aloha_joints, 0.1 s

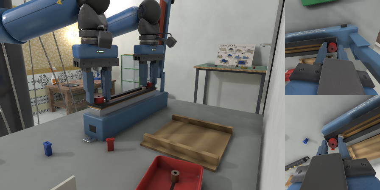R joints -1 -5 111 0 -106 -138, 402 -209 106, 0 0 -100, 65 76 0, 32. L joints -27 17 84 0 -101 166, 489 4 108, 0 0 -100, 66 75 0, 32. Torso joints 759. Base. Camera 601 -612 224, -20 95 -25, 98 21 1
[-0.477, 0.298, 1.464, 0.002, -1.762, 2.903, 0.34, -0.021, -0.083, 1.930, -0.002, -1.849, -2.409, 0.34, 0.759, 0.000, 0.000, 0.000]

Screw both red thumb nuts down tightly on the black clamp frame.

[-0.476, 0.299, 1.461, 0.002, -1.761, 2.585, 0.24, -0.021, -0.082, 1.927, -0.001, -1.849, -2.093, 0.22, 0.759, 0.000, 0.000, 0.000]
